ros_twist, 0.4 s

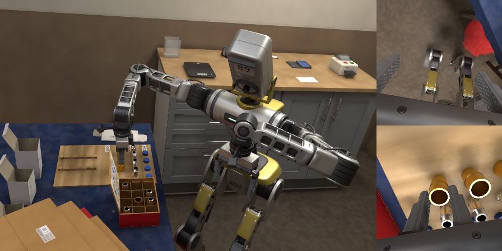R 334 -375 67, 0 0 -100, -68 -73 0, 28. L 376 147 263, 0 0 -100, 0 -100 0, 110. Base. Camera 1248 521 995, -72 -47 -50, -59 80 11

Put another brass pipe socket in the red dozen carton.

right_twist: {linear: {x: 0.002, y: 0.003, z: 0.041}, angular: {x: 0.00, y: 0.00, z: 0.00}}
right_gripper: {position: 0.000}
left_twist: {linear: {x: 0.000, y: 0.000, z: 0.000}, angular: {x: 0.00, y: 0.00, z: 0.00}}
left_gripper: {position: 0.110}
cmd_vel: {linear: {x: 0.000, y: 0.000}, angular: {z: 0.000}}
